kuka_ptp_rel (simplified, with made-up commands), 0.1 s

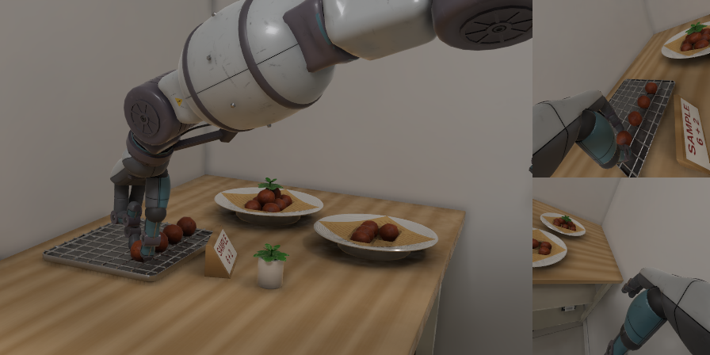R joints 34 -23 -33 136 -37 -115 4, 505 63 141, 0 0 -100, 100 0 0, 119, tips 21 -14 152, 30 130 154, 6 130 155. L joints -36 101 33 66 125 -31 -27, 666 833 42, -1 0 -100, -100 -8 1, 15, tips 22 -33 153, 23 -82 155, 9 -54 89. Torso joints 452. Base. Camera -319 1208 384, 84 -50 -22, -50 -86 6

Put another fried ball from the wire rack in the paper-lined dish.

L: PTP_REL {A1 1.02, A2 -0.25, A3 -0.25, A4 0.26, A5 -0.96, A6 -0.54, A7 0.66}
L: GRIP(0.0)
L: SET_middle({middle_x 0.0, middle_y -0.1, middle_z -1.6})
